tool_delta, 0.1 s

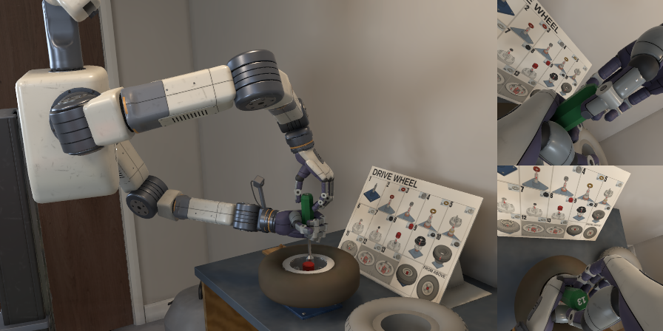R 123 455 1465, -34 94 6, 92 34 -17, 30, tips 15 23 124, 21 68 126, 4 68 125, -12 67 122, -27 70 109. L 151 509 1413, 47 3 -88, -88 -5 -47, 11, tips 15 -7 124, 20 -31 83, 5 -33 82, -9 -30 79, -18 -33 71. Base. Camera 1562, -1 24 97, 100 6 0

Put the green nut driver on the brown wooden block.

R500500500500484456473t502525492i499486495m500494498r500496500l500495500 L500500500500500500499t500500500i500500500m500500500r500500499l501500501 B500500500
